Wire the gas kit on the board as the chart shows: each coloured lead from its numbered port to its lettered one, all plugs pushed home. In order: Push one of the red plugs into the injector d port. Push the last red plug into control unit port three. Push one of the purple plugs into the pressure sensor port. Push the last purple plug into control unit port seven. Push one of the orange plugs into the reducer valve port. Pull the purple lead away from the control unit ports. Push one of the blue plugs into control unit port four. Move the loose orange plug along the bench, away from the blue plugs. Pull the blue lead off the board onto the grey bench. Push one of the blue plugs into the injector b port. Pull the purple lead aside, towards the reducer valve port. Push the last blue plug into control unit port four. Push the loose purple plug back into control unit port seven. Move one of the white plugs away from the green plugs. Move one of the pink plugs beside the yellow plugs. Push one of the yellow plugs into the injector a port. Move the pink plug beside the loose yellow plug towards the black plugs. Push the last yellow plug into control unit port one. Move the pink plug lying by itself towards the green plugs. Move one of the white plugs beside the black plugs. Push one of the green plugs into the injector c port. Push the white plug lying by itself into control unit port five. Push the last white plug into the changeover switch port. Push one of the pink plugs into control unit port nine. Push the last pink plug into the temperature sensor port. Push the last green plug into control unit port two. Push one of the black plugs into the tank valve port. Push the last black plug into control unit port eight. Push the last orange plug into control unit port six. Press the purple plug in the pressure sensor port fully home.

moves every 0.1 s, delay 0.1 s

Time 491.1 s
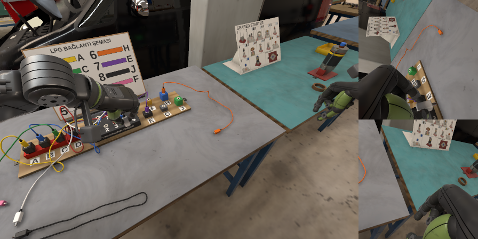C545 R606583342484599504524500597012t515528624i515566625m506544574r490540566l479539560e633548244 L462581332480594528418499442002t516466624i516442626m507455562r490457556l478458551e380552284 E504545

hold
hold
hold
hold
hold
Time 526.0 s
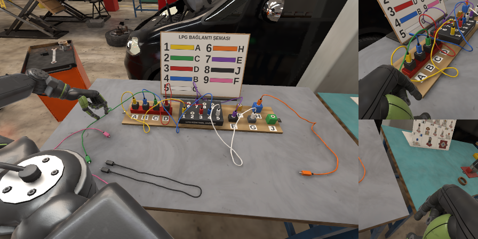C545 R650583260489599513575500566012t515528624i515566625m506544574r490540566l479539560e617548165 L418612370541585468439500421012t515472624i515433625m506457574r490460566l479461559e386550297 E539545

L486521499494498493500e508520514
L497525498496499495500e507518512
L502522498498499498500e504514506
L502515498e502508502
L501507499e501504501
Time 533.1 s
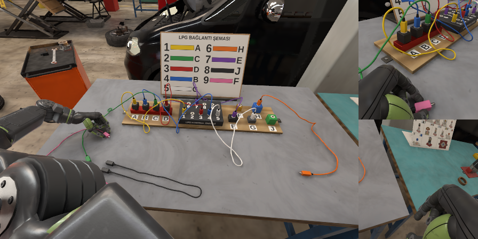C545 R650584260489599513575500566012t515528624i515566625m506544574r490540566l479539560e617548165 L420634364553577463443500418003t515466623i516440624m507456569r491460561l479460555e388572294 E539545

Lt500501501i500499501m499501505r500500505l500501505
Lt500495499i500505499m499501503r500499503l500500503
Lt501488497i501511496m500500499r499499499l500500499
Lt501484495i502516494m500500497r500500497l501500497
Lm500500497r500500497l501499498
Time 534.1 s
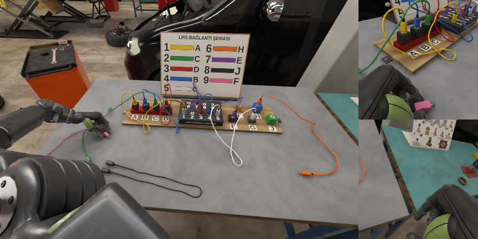C545 R650584260489599513575500566012t515528624i515566625m506544574r490540566l479539560e617548165 L420634364553577463443500418001t515465623i517441624m506456567r490460559l479460554e388572294 E539545

L501498499t502481493i503519492m500500497l500499498
L503489498501500502500t502480492m500499498r499499498
L507479496503500504500i504520492l500499499
L513472493504501505500t503479492i503521491m500499499r500499499
L519467491504501506500t504477490i502524489r500499499
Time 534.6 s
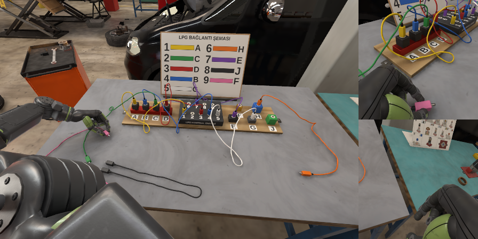C545 R650584260489599513575500566012t515528624i515566625m506544574r490540566l479539560e617548165 L421629363550579465443500418001t515464623i518441625m506456563r490458556l478458551e386570291 E539545

L526464490505502508500t505474489i499526487
L531463489506503509500t508474489
L535464488507503509500
L538465488507503509500t510473488e497486492
L539465487507503509500e498487496
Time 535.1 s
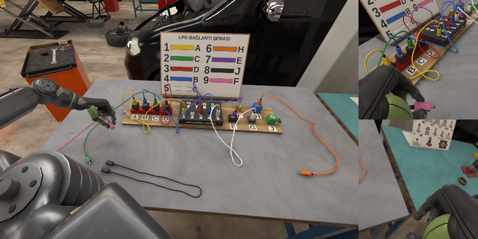C545 R650584260489599513575500566012t515528624i515566625m506544574r490540566l479539560e617548165 L435611358536589472440499420001t513464623i517442625m506455563r490457556l478458551e382560281 E539545

L539465487507503508500e499487501
L540468488507503509500e501488509
L542472490508503509500e503490517
L545478492509502510500e506490527
L548484493509501511500e510492537
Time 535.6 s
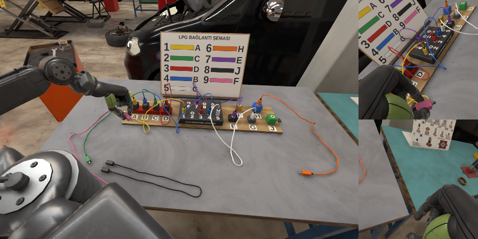C545 R650583260489599513575500566012t515528624i515566625m506544574r490540566l479539560e617548165 L456594352518597485436500424001t518465624i517442625m506455563r490457556l478458551e382553284 E539545

L551488494510501511500e518494550
L552491496510500511500t502472487i504525488
L553492496510500512500
L553492496510500512500
L552493497511499512500
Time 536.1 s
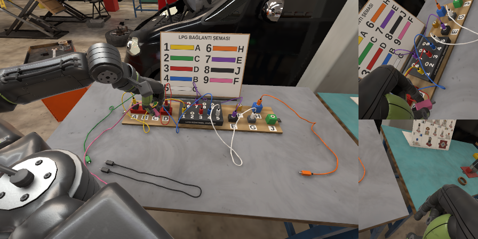C545 R650583260489599513575500566012t515528624i515566625m506544574r490540566l479539560e617548165 L482588349496600503434499424001t517464623i516442625m506455563r490457556l478458551e394550313 E539545

L552494499511499512500
Re500500501 L551495503510499511500e579497550
L550496507510498512500
L547498513510497512500
L546500517509496511500
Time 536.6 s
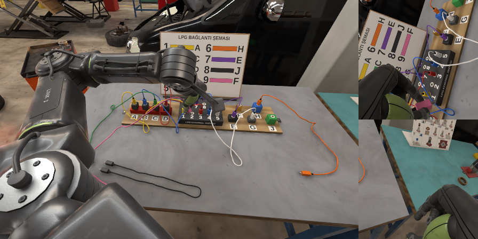C545 R650584260489599513575500566012t515528624i515566625m506544574r490540566l479539560e616548165 L509585351474594521437500423001t517464623i516442625m506455563r490457556l478458551e433550343 E539545

L545501520509496511500e565490508
L545502523509496511500e561484502
L542503526509495511500e557487497
L538504528508496510500e554494493
L532506532507497510500
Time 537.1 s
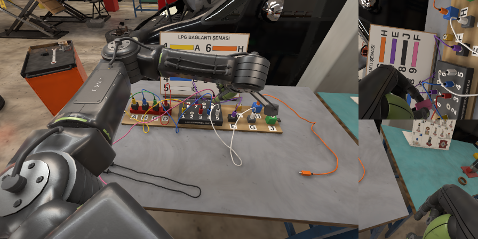C545 R650584260489599513575500566012t515528624i515566625m506544574r490540566l479539560e616548165 L533586363452582532444499417001t517464623i516442625m506455563r490457556l478458551e468545347 E539545

L524508537506497509500t502473487i505526487
L515510542505498507500
L508512544504498506500
L503516544504499505500
L500521540503500504500
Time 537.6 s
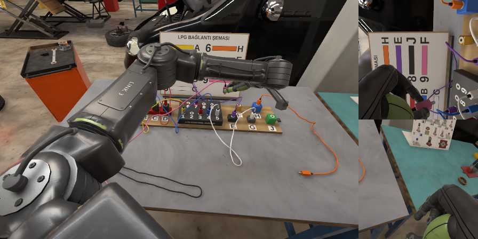C545 R650584260489599513575500566012t515528624i515566625m506544574r490540566l479539560e616548165 L545590384437569536450499413001t517464623i516442625m506455563r490457556l478458551e487547343 E539545

L497526530502500503500t501473488
L495529521502500502500
L492526513
L490523508501501499500
L489521506501501498500
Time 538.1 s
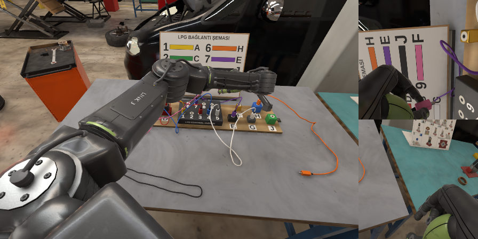C545 R650584260489599513575500566012t515528624i515566625m506544574r490540566l479539560e615548164 L545603398433564538451500413001t517464623i516442625m506455563r490457556l478458551e492555340 E539545

L489521505501501498500
L490521505501500498500
L491519504
L494512502
hold
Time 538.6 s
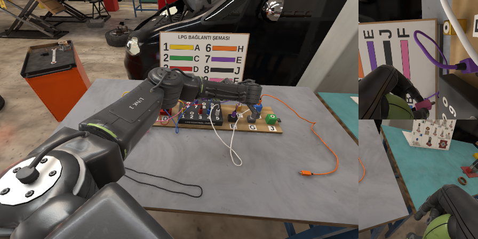C545 R650584260489599513575500566012t515528624i515566625m506544574r490540566l479539560e616548164 L540615401435565539451503413001t516464623i516442625m506455563r490457556l478458551e488561341 E539545

hold
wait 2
L498499500
L497499501
L497499500t500473488
hold
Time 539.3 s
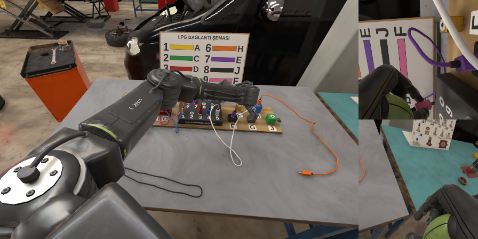C545 R650584260489599513575500566012t515528624i515566625m506544574r490540566l479539560e616548165 L540616401435565539451503413001t516464623i516442625m506455563r490457556l478458551e487562342 E539545

hold
L498499500
hold
Lt506473488
hold
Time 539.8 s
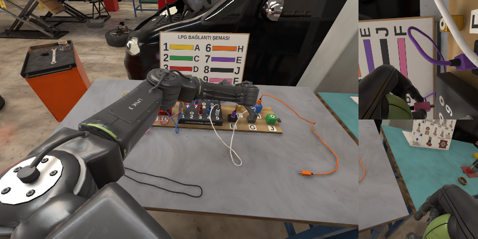C545 R650584260489599513575500566012t515528624i515566625m506544574r490540566l479539560e616548165 L539616401435565539451503413000t512464623i516442625m506455563r490457556l478458551e487562342 E539545

hold
L501503499503500498500
L503508499505500497500
L502508499504500498500
L500505500502500499500
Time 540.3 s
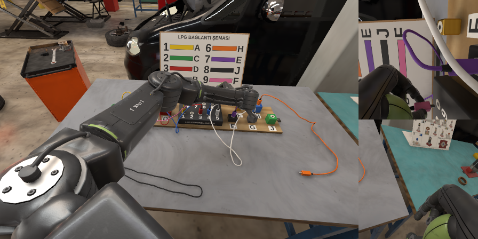C545 R650584260489599513575500566012t515528624i515566625m506544574r490540566l479539560e616548165 L541618401436565542451508413000t513464623i516442625m506455563r490457556l478458551e488564341 E539545

L499504500
L499503499
L499502499t507473488
hold
hold
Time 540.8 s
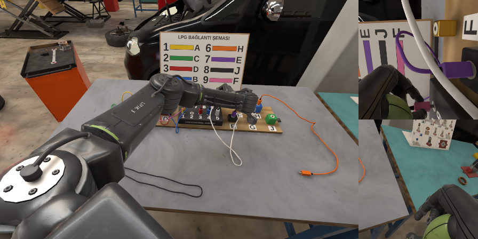C545 R650584260489599513575500566012t515528624i515566625m506544574r490540566l479539560e616548165 L541620401437565543451509413000t512464623i516442625m506455563r490457556l478458551e488565341 E539545

hold
hold
L498501499t508473488
L497503499
L496504499
L496504498
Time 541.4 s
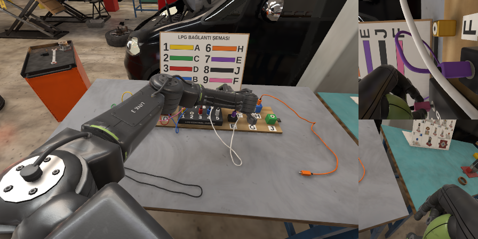C545 R650584260489599513575500566012t515528624i515566625m506544574r490540566l479539560e616548165 L541620401437565543451509413000t513464623i516442625m506455563r490457556l478458551e488565341 E539545

hold
hold
hold
L497504499
L496505499
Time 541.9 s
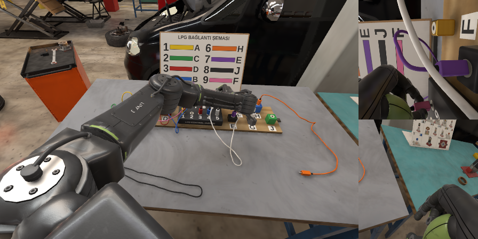C545 R650584260489599513575500566012t515528624i515566625m506544574r490540566l479539560e616548165 L540620401437565543451510413001t514464623i516442625m506455563r490457556l478458551e488565341 E539545

L496506499
L496507500t508472487i505525488
hold
L496506499
Le501499500
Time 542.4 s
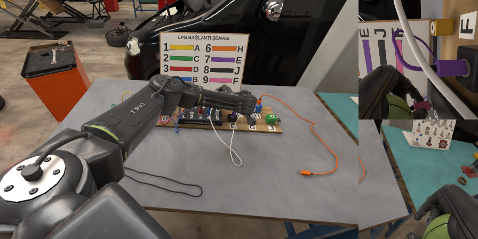C545 R650584260489599513575500566012t515528624i515566625m506544574r490540566l479539560e616548165 L540621401437564543451510413000t514464623i516441625m506455563r490457556l478458551e488566342 E539545

hold
hold
L496506499
L496507498
L496508498
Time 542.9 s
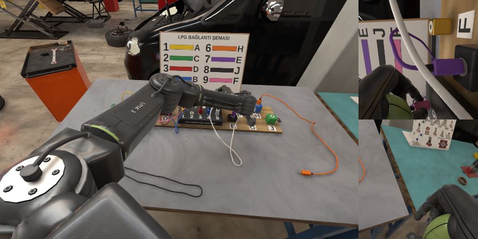C545 R650584260489599513575500566012t515528624i515566625m506544574r490540566l479539560e616548165 L540621401437564543451510413000t514463623i516441625m507455563r490457556l478458551e488565341 E539545

L496509499t507474488
hold
hold
hold
L498503499t509475489i506528487
L499499500
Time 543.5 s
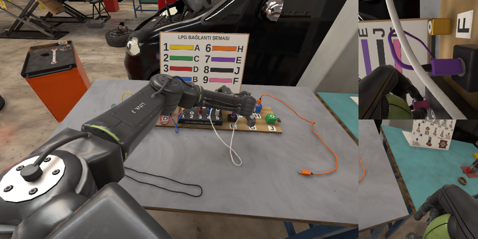C545 R650584260489599513575500566012t515528624i515566625m506544574r490540566l479539560e616548166 L540622401437564543451510413000t514462623i516440625m507455563r490457556l478458551e488566342 E539545

L499498500
L499497499
hold
hold
L498498500t505480492i504521492
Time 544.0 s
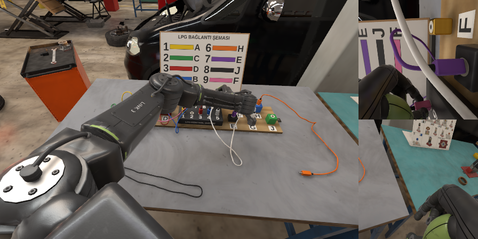C545 R650584260489599513575500566012t515528624i515566625m506544574r490540566l479539560e616548164 L540621400437565542451509413000t516463623i516441625m507455563r490457556l478458551e488565341 E539545

Lt501493498i501507498
L498498501t500501500i500499500
Lt499503500i498497500
L498499500t500505500i499495500
Lt500507500i499493500m500501505r500500503l501502503
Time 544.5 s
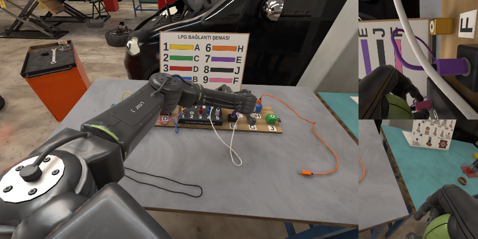C545 R650583260489599513575500566012t515528624i515566625m506544574r490540566l479539560e616548165 L540621401437565542451509413005t516466624i516438625m506455563r490457556l478458551e488565341 E539545

Lt500507501i499496500m500501504r500501503l500501503
Lt499503501i499500500m500501508r500502507l500501504
L502495497r500501503l500501502
L506491494t500499500r500500502l501503504
L512485491m500500502r500500502l501502503
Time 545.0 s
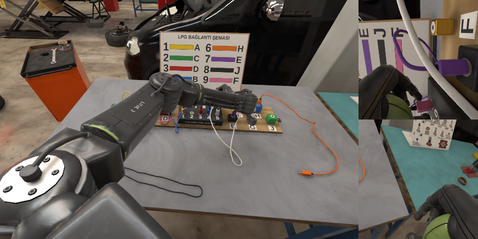C545 R650583260489599513575500566012t515528624i515566625m506544574r490540566l479539560e616548164 L541620400437565542451509413012t515472625i515434625m507457571r490459561l478460555e488565341 E539545

L514480489m500500502l501501503
L515473489m500500502r500500502
L513470491m500500502r500500502l500500501
L507474494r500500502l500499501
L500478498500500499500e499485501
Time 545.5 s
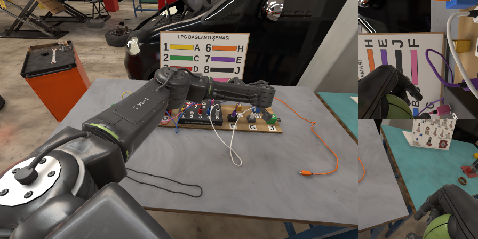C545 R650584260489599513575500566012t515528624i515566625m506544574r490540566l479539560e616548165 L549607395437565543451509413011t515472624i515435625m507457573r490459564l479462559e492560340 E539545

L497474499498502497500r500501501
L494468498496504494500
L484475491493506491500
L473485483491508489500
L462495476490509488500
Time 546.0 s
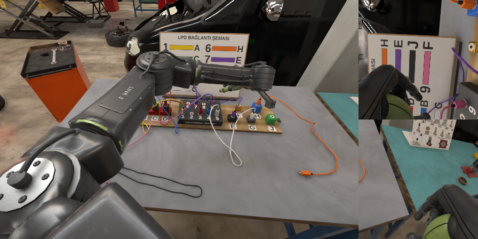C545 R650584260489599513575500566012t515528624i515566625m506544574r490540566l479539560e615548165 L545595392447574542445508417011t515472624i515435625m507457574r490460566l479461559e483552344 E539545

L456500471489509487500e431500508
L453503469489508488500e429502502
L453504469488508489500e431504496
L454505470487509489500e431504488
L454504470487509489500e431501481
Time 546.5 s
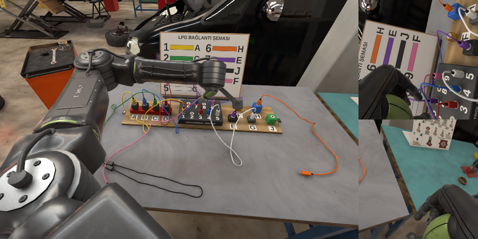C545 R650584260489599513575500566012t515528624i515566625m506544574r490540566l479539560e616548164 L523596376472590533434506426011t515472624i515435625m507457574r490460566l479461559e446551347 E539545

L454504470487509490500
L454505470487509490500
L454505470486510491500
L454505470486510491500
L454505470486509491500
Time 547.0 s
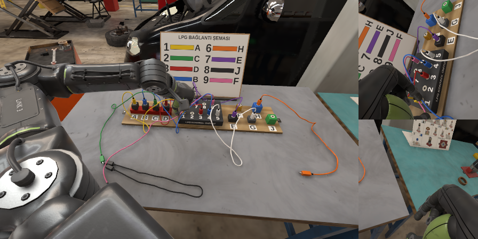C545 R650584260489599513575500566012t515528624i515566625m506544574r490540566l479539560e616548165 L499599359494599513422503438011t515472624i515435625m507457574r490460566l479461559e410552330 E539545

L454505470485509492500
L455505470485510492500e463498445
L455505471485510492500e471500446
L455505472485509493500e478501450
L455505472484509493500e484503455
